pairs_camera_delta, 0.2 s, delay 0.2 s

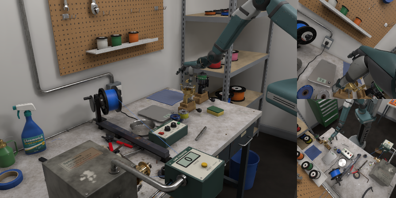R 204 -121 1534, -33 81 49, -55 -59 59, 71, tips 15 -12 123, 15 105 124, 6 44 74. Base. Camera 1546, -3 -93 -37

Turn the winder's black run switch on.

position x=+0 y=+0 z=+1 rotation rx=+0.0 ry=+0.1 rz=+0.0 grip=+1 thumb thumb_x=+0 thumb_y=+0 thumb_z=+0 index index_x=+0 index_y=+0 index_z=+0 middle middle_x=+1 middle_y=+0 middle_z=+0 | base forward=-103 left=+0 turn_left=+0.5
